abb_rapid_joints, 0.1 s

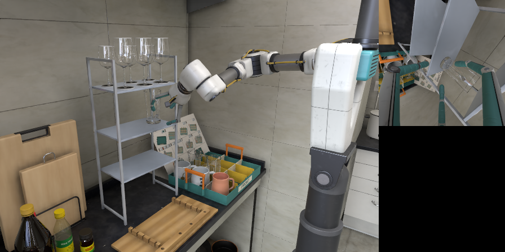R joints 85 15 -100 112 36 -104 114, 643 23 443, 73 -24 -64, 61 -20 77, 80, tips 0 -46 200, 40 23 199, -40 23 199. Torso joints 548. Base. Camera -143 823 746, 60 -74 -31, -77 -63 1
MoveAbsJ [85.2,15.0,-100.0,111.8,35.7,-103.9,113.6], vmax, fine, tool0;
g_MoveTo 79.9;
Set_thumb [0.0,-46.4,199.6];
Set_index [40.0,22.9,199.4];
Set_middle [-40.5,23.0,199.4];
Set_torso [548.1];
Set_base [0.0,0.0,0.0];

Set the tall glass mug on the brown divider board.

MoveAbsJ [85.5,15.3,-100.2,107.1,35.5,-100.1,111.1], vmax, fine, tool0;
g_MoveTo 79.8;
Set_thumb [0.0,-46.1,199.7];
Set_index [40.3,23.0,199.4];
Set_middle [-40.8,23.1,199.4];
Set_base [-0.2,0.0,0.0];
